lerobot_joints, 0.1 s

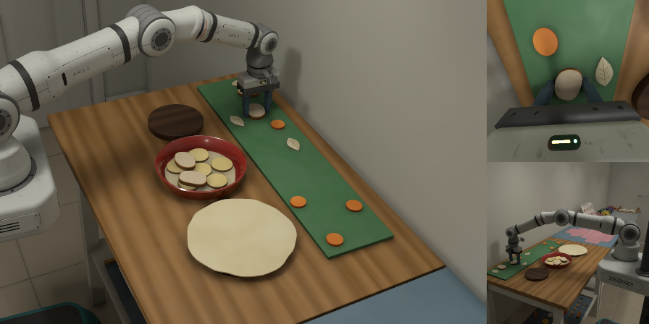R joints -18 76 40 0 64 103, 769 232 24, 0 -1 -100, -100 -9 0, 56. Torso joints 530. Base. Camera 77 -1245 1125, 32 72 -62, 93 -37 5
{"j1.pos": -18.2, "j2.pos": 76.5, "j3.pos": 39.7, "j4.pos": -0.4, "j5.pos": 64.1, "j6.pos": 103.4, "grip.pos": 51, "t1.pos": 529.9, "forward.pos": 0.0, "left.pos": 0.0, "turn_left.pos": 0.0}

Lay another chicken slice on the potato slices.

{"j1.pos": -18.3, "j2.pos": 76.4, "j3.pos": 39.9, "j4.pos": -0.4, "j5.pos": 64.0, "j6.pos": 103.4, "grip.pos": 48, "t1.pos": 529.9, "forward.pos": 0.0, "left.pos": 0.0, "turn_left.pos": 0.0}
